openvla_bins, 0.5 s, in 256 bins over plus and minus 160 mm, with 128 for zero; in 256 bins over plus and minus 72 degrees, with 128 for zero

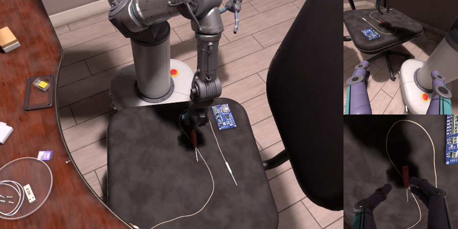R 68 25 900, -12 54 84, 99 0 15, 26, tips 0 -19 96, 8 18 97, -8 18 97. L 186 -323 1059, -48 88 4, -85 -47 24, 83, tips 0 50 96, 8 -49 97, -8 -49 97. Camera 1344, 0 -53 -85

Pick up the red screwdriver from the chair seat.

128 140 143 128 128 128 79 128 128 128 128 128 128 128 128 128 128 128 128 128 128 128 255 128 128 128 128 128 128 128 128 128
